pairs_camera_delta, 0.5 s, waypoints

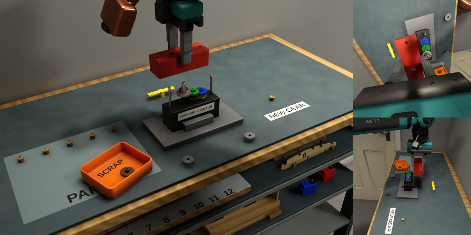R 6 -135 826, 2 83 56, 49 48 -72, 43. Camera 520, -2 -83 -56

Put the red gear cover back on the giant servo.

position x=+24 y=+44 z=-21 rotation rx=-0.1 ry=+0.0 rz=+0.0 grip=-9
